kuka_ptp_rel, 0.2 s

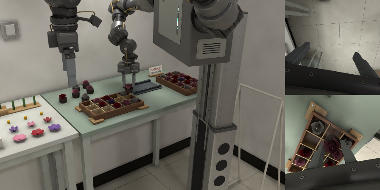R joints 50 74 -103 141 -60 -45 84, 185 -385 114, 0 0 -100, -88 47 0, 40. L joints 129 30 -128 93 -72 32 147, 555 302 453, 0 0 -100, 0 100 0, 110. Torso joints 935. Base. Camera 627 1109 738, -30 -86 -40, -95 33 1

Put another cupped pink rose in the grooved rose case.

R: PTP_REL {A1 -4.20, A2 -1.12, A3 0.27, A4 -4.65, A5 6.69, A6 -0.87, A7 -6.70}
R: GRIP(38.1)
L: PTP_REL {A1 -0.04, A2 0.02, A3 -0.05, A4 -0.07, A5 0.00, A6 -0.01, A7 -0.10}
